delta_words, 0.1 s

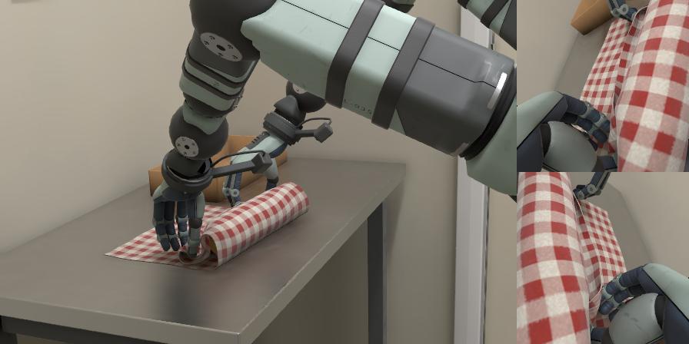R -23 348 1162, -2 100 -2, -97 -2 -24, 25, tips 13 20 104, 17 59 105, 3 57 105, -11 58 103. L -113 347 986, 0 100 0, 47 1 -88, 25, tips 13 -20 104, 18 -59 105, 4 -57 105, -11 -55 102. Base. Camera 372, -1 24 97, 100 4 0

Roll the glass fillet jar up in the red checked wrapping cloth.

R up 28 away 5 tipleft 1 open 1t500499500i500500500m500501500r500501500 L left 6 up 25 near 4 tipaway 0 open 2t500501500i500500500m500498500r500497500 B500500500
